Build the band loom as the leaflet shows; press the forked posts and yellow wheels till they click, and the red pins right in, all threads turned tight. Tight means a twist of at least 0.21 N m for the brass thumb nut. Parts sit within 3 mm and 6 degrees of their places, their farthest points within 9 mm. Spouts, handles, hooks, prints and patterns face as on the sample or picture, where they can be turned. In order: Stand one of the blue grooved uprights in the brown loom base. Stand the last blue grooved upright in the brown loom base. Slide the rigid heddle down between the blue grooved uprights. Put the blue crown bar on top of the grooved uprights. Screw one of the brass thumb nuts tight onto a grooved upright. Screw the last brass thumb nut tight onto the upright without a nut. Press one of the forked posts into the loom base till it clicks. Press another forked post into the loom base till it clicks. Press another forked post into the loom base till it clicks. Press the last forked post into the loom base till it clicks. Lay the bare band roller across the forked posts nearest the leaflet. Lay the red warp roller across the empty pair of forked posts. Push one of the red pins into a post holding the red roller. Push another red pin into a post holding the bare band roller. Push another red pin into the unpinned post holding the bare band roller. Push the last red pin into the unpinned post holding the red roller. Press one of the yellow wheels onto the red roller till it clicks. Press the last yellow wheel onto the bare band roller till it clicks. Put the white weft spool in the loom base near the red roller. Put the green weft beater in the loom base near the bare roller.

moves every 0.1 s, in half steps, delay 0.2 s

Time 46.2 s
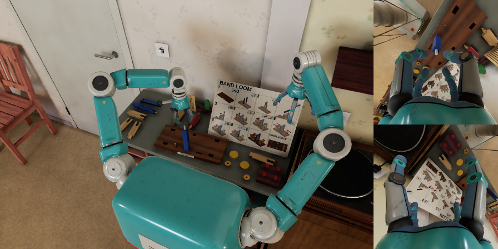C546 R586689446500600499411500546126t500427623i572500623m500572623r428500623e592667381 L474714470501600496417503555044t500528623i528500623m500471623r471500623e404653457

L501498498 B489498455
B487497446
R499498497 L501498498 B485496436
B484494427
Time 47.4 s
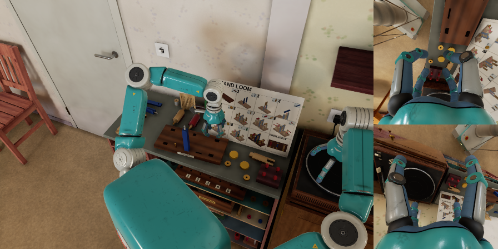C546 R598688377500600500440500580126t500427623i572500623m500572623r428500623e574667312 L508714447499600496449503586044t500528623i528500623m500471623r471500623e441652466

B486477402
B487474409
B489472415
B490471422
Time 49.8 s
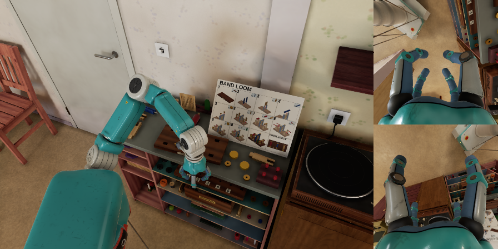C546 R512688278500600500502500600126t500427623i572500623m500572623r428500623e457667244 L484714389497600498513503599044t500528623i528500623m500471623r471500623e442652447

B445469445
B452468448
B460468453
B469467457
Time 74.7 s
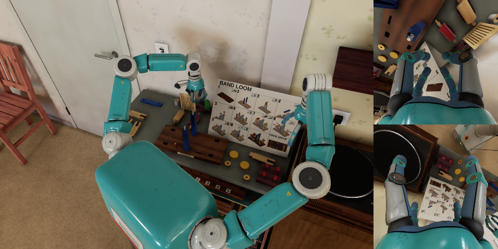C546 R585689416500600499432500573126t500427623i572500623m500572623r428500623e569667353 L491721512503600504410501544033t500524622i522500622m500477622r477500622e419661494

L479548606503442493500
L479546601505444493500
L480542593505450493500
L484534578503458493500
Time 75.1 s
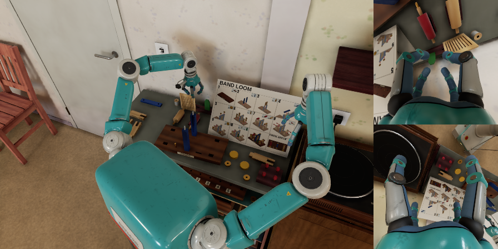C546 R584688416500600499432500573126t500427623i572500623m500572623r428500623e569667353 L485732536505600508400505501039t500526623i526500623m500474623r474500623e420669498

L488524558502468494500
L493510529501482496500
L497500507
hold
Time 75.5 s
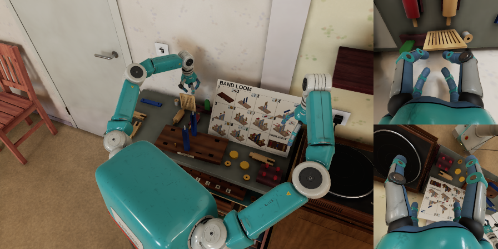C546 R584689416500600499432500573126t500427623i572500623m500572623r428500623e569667353 L482741553506599512405509469040t500527623i526500623m500474623r473500623e424677501

hold
L484484485503522503500
L467472470504546506500
L451474455503562508500e432466492
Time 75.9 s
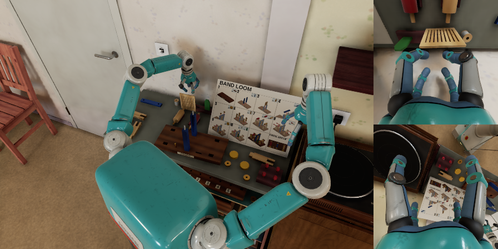C546 R584688416500600499432500573126t500427623i572500623m500572623r428500623e569667353 L481741555506599512406510467040t500527623i526500623m500474623r473500623e424678501

L443488447503570508500
L448504451503564508500
L459512462503552508500
L477508478502530505500
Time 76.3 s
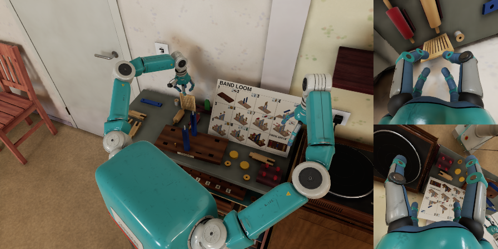C546 R584688416500600499432500573126t500427623i572500623m500572623r428500623e569667353 L474737547506599513400506502040t500527623i526500623m500474623r473500623e410671500

hold
hold
L500498500
hold
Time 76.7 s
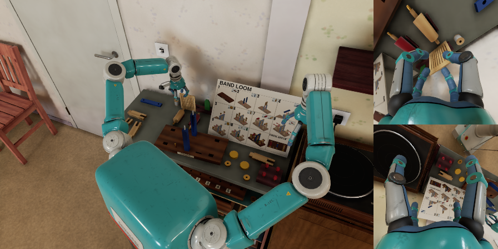C546 R585689416500600499432500573126t500427623i572500623m500572623r428500623e569667353 L467739541506599513406501534040t500527623i526500623m500474623r473500623e402671499

hold
R499494497 L499494497
R499486497e498488499 L499486497e495498502
R496472499e496476499 L499474497e494492504
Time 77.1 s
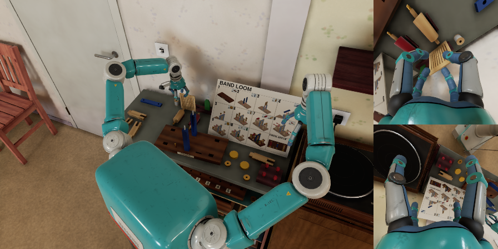C546 R584689416500600499432500573126t500427623i572500623m500572623r428500623e569667353 L467740541506599513406501533040t500527623i526500623m500474623r473500623e402671499

R494462498e496464499 L496464499e494482504
R496456499e496460500 L498454499e495474502
R499448497e492454503 L500446500e495470502
R500444500e490452504 L500444500e496468500
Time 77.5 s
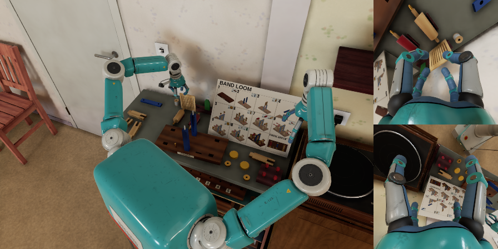C546 R584683416500600499432500573126t500427623i572500623m500572623r428500623e568662353 L467735541506599513406501533040t500527623i526500623m500474623r473500623e401669500

R498446499e491454505 L498448499500502500500e496466500
R499452497e495458502 L499452497e497466501
R499456497e496458500 L499456497500500500500e497466501
R498456499e496458500 L501456498e498466499
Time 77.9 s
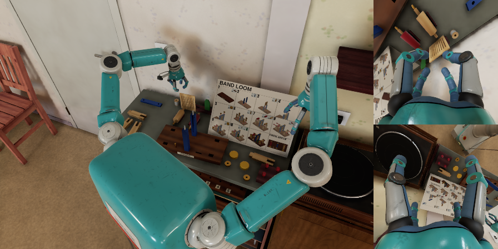C546 R584672416500600500432500573126t500427623i572500623m500572623r428500623e566652354 L467723541506599513406501534040t500527623i526500623m500474623r473500623e400662500

R498458499e498460499 L498460499e499466502
R499458497e498460499 L498458499e499466502
R499456497e498460499 L499456497e499466502
R500456500e497460501 L499456497e499466502
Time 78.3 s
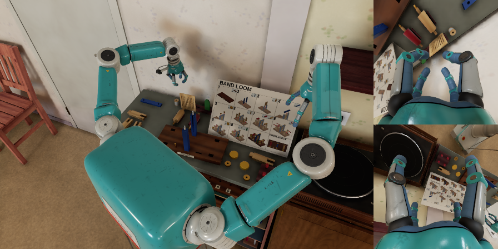C546 R584664416500600499432500573126t500427623i572500623m500572623r428500623e565642354 L467715541506599513406502534040t500527623i526500623m500474623r473500623e400655501

R498454499e497456501 L498454499e499466502
R498454499e497456501 L498454499e499466502
R498456499e498458499 L498456499e499466502
R498454499e497458501 L500454500e499468502
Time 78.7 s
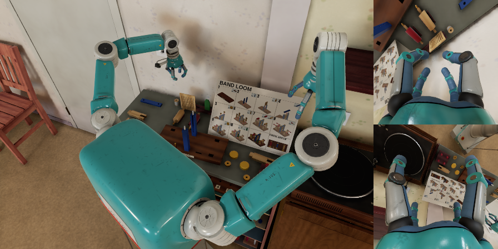C546 R584654416500600499432500573126t500427623i572500623m500572623r428500623e564633354 L467705541506599513406501534040t500527623i526500623m500474623r473500623e400647501

R498456499e497458501 L499456497e499470502
R499460497e500462500 L499460497e499472504
R499466497e504466495 L498466499e499476504
R499476497e504472495 L498478499e498486506
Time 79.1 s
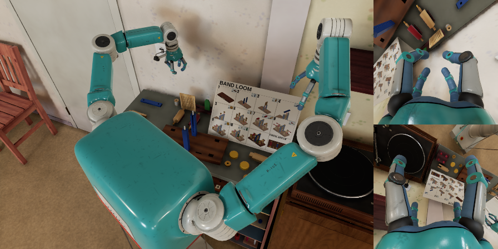C546 R584645416500600499432500573126t500427623i572500623m500572623r428500623e564624355 L467696541506599513406501534040t500527623i526500623m500474623r473500623e400640501

Le499498504
hold
hold
hold
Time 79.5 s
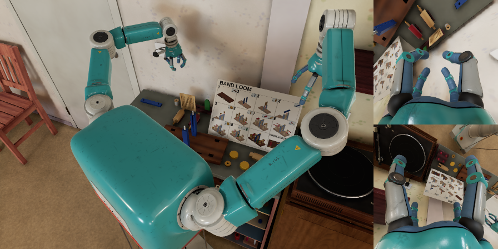C546 R584640416500600499432500573126t500427623i572500623m500572623r428500623e564618354 L467691541506599513406501533040t500527623i526500623m500474623r473500623e399637502

L499494497
R498496499 L498496499500502500500
L502500501501518503500
L503508503505540504500
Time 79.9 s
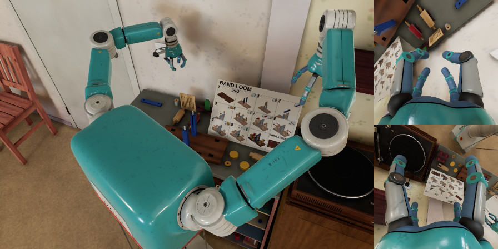C546 R584640416500600499432500573126t500427623i572500623m500572623r428500623e564618354 L467691541506599513406501533040t500527623i526500623m500474623r473500623e399637502

L505514504506562507500
L504520506509578510500
L506524507511588511500
L509524506511596511500
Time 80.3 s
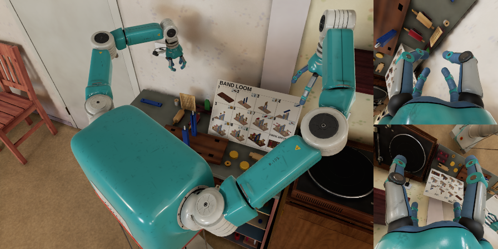C546 R585640416500600499432500573126t500427623i572500623m500572623r428500623e564618354 L468693542506599514419497558040t500527623i526500623m500474623r473500623e400638503

L506526507512598513500
L504526506513598516500
L505528504513598516500
L505526504513598516500
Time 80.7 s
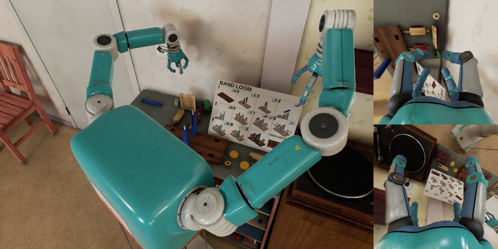C546 R585640416500600499432500573126t500427623i572500623m500572623r428500623e564618354 L470700544508598517476486596040t500527623i526500623m500474623r473500623e401642503

L505528504515598517500e506506502
L505528504514598519500
L503526503514598519500
L503528503514598519500
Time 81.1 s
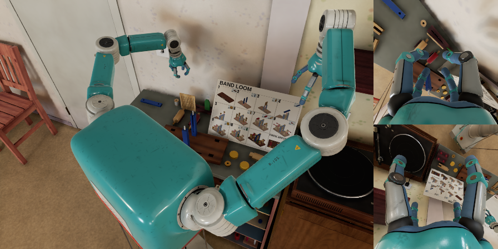C546 R585640416500600499432500573126t500427623i572500623m500572623r428500623e564618354 L471706545508598520548478585040t500527623i526500623m500474623r473500623e402644504

L503528503515598521500
L503526503515596521500
R499496497 L503528503515596521500
L503528503517596522500
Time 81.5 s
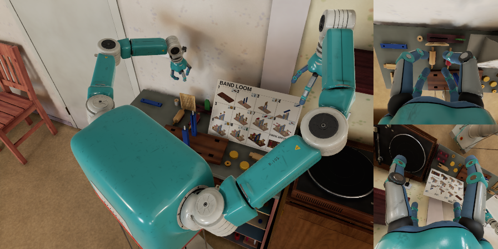C546 R584640416500600499432500573126t500427623i572500623m500572623r428500623e564618354 L472713546510597524595484527040t500527623i526500623m500474623r473500623e402647505

L503528503518596524500
L503528503517596526500e508508501
L501528503517596526500e508504501
L502528501517594526500
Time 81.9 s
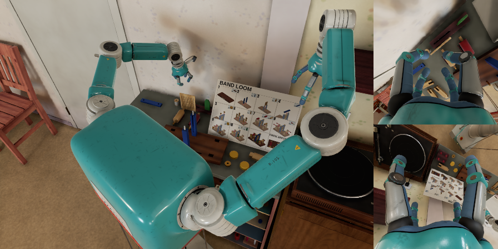C546 R585640416500600499432500573126t500427623i572500623m500572623r428500623e564618354 L473720548511595528590502456040t500527623i526500623m500474623r473500623e403651505

L504528501517594526500
L503528503517594528500
L500528504519594529500
L501528503520594530500
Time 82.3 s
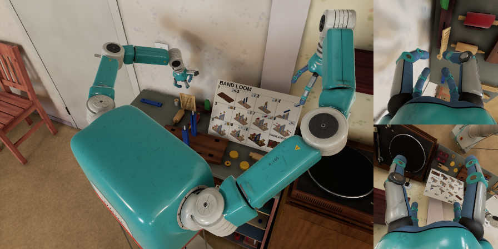C546 R585640416500600499432500573126t500427623i572500623m500572623r428500623e564618354 L474727548513594531537525410040t500527623i526500623m500474623r473500623e404652505

L502528501520594532500
L502528501520594532500
L501526503518588531500
L503524503517582528500e513502499
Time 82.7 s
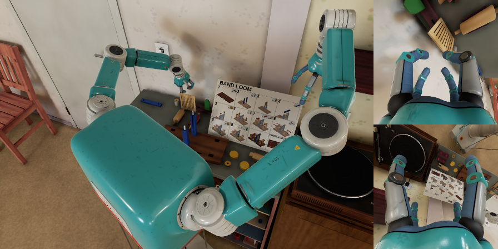C546 R585640416500600499432500573126t500427623i572500623m500572623r428500623e564618354 L475734549514593535464537414040t500527623i526500623m500474623r473500623e406655506

L502520501516568524500
L502512501512552518500
L499506497506530511500
L498500499
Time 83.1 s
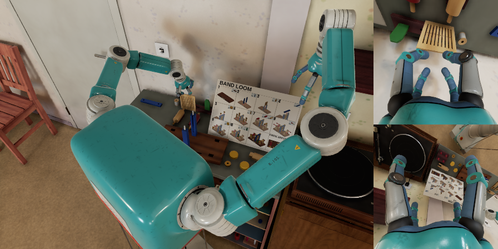C546 R585640416500600499432500573126t500427623i572500623m500572623r428500623e564618354 L475739550516591537416532456040t500527623i526500623m500474623r473500623e408656506

hold
hold
L498504499
L497514501502500501500
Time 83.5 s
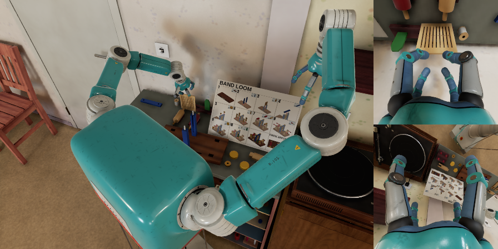C546 R585640416500600499432500573126t500427623i572500623m500572623r428500623e564618354 L475741550516591537409529469040t500527623i526500623m500474623r473500623e409657506

L497526501
L497532501
L498530499
L498524499
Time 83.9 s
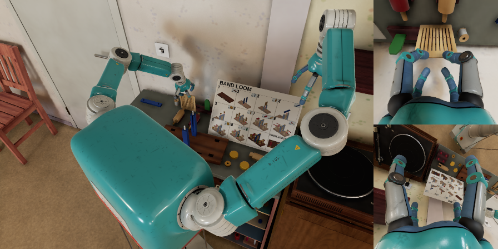C546 R585640416500600499432500573126t500427623i572500623m500572623r428500623e564618354 L475744551516591538409529469040t500527623i526500623m500474623r473500623e410659506

L498512499
hold
hold
L499498497t500497501i497500501m500503501r505500500
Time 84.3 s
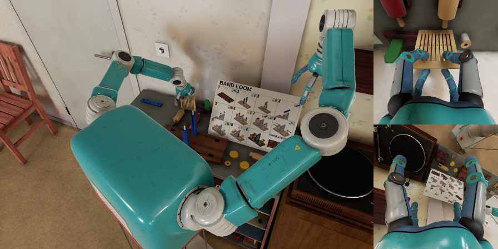C546 R585640416500600499432500573126t500427623i572500623m500572623r428500623e564618354 L475750551516591538409529469040t500527623i526500623m500474623r473500623e411662505

L498500499t500496501i496500501m500504501
Lt500496500i495500500m500504500r506500500
Lt500494500i494500500m500506500r506500500
Lt500494500i494500500m500506500r506500500
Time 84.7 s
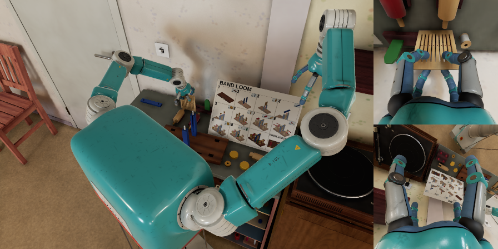C546 R585640416500600499432500573126t500427623i572500623m500572623r428500623e564618354 L475750551516591538409529469038t500525623i526500623m500475623r475500623e411663505

Lt500495500i494500500r506500500
Lt500494500i494500500m500506500r506500500
Lt500494500i494500500m500506500r506500500
L499490497t500494500i494500500m500506500r506500500
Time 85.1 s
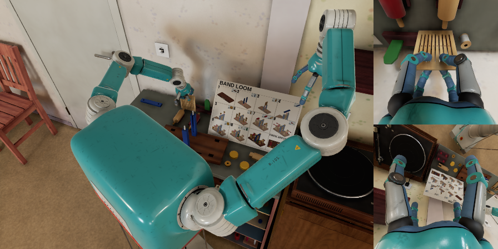C546 R585640416500600499432500573126t500427623i572500623m500572623r428500623e564618354 L475751551516591538409529469024t500518623i519500624m500481624r482500624e411663505

L499484497t500494499i494500499m500506499r506500499
L498476499t500497498i495500497m500505497r505500497
L498472499t500491494i485500491m500515491r516500490
L501470498t500485490i475500483m500524484r525500483
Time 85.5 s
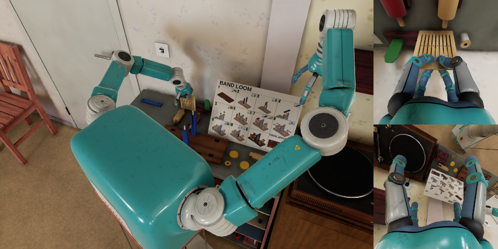C546 R585640416500600499432500573126t500427623i572500623m500572623r428500623e564618354 L475749551516591538409529469012t500512624i513500624m500487624r488500624e411662505

L501470498t500483489i472500480m500526481r527500480
L498472499i476500483m500522484r524500482
L498478499
L499486497
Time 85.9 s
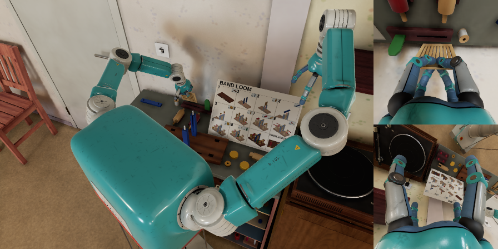C546 R585640416500600499432500573126t500427623i572500623m500572623r428500623e564618354 L475744551516591538409529469005t500509622i509500622m500491621r491500622e409659506

hold
hold
L500496500
R498498499
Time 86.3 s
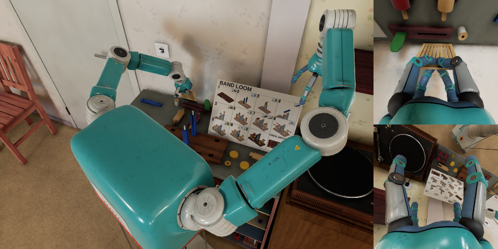C546 R585640416500600499432500573126t500427623i572500623m500572623r428500623e564618354 L475741551516591538409529469005t500509621i509500622m500491621r491500622e408657506

R498502499
R499508497e500512500 L498496499e498502499
R499512497e500518500 Le496506500
R499514497e500520500 Le494510500
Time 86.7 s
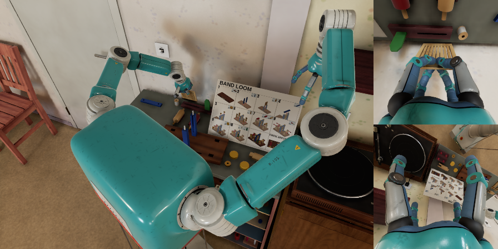C546 R585640416500600499432500573126t500427623i572500623m500572623r428500623e564618354 L475741551516591538409529469005t500509621i509500622m500491621r491500622e409657506

R496518499e502522501 Le494510500
R496524499e503528499 Le494512500
R499526497e502530501 L499494497e494514500
R499528497e500532500 Le492516499
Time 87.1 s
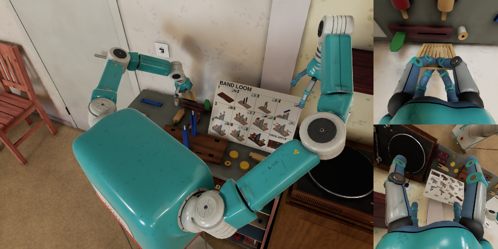C546 R584645416500600499432500573126t500427623i572500623m500572623r428500623e565623354 L475741551516591538409529469005t500509621i509500622m500491621r491500622e408659506

R499532497e502536501 Le492518499
R498534499e503538499 Le492520499
R498538499e504540500 Le492520499
R499540497e505542498 L498496499e492522499
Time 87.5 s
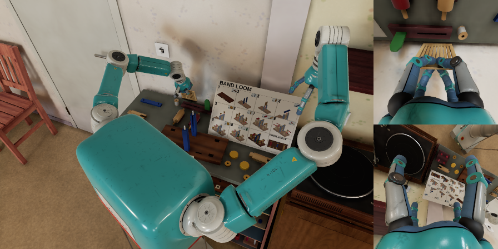C546 R585652416500600499432500573126t500427623i572500623m500572623r428500623e565630354 L475741551516591538409529469005t500509621i509500622m500491621r491500622e406662505

R499540497e505542498 Le492522499
R499540497e505542498 Lt500484489i476501482m500522485r523501483e492522499
R498540499e505542498 Le492524499
R498542499e505542498 Le494524500
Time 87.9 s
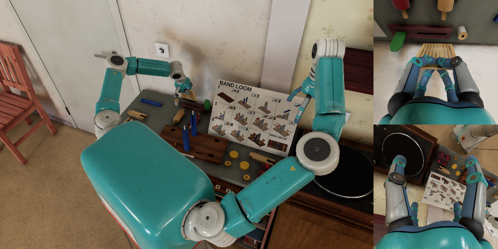C546 R585661416500600499432500573126t500427623i572500623m500572623r428500623e566639353 L475741551516591538409529469005t500509621i509500622m500491621r491500622e404667505

R498542499e505542498 Le494524498
R499540497e505544498 Li476501482r523501483e494526498
R499538497e504544500 L498496499502500501500i476501482r523501483e494526498
R499536497e504542501 Li476501482r523501483e494528498
